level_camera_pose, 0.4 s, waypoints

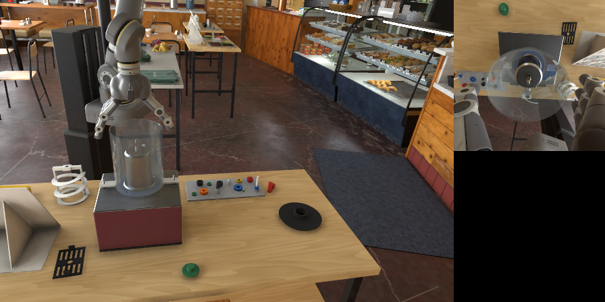R -257 420 912, 1 100 1, -98 1 -20, 152, tips 0 -107 167, 30 102 171, 0 102 171, -30 102 171. Base. Camera 787, 3 47 88, 100 -6 0
R436605478501600501402501480152t500500500i500500500m500500500r500500500 B500500500

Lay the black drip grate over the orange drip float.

R436604478t500501501i500501499m500501500r500501499
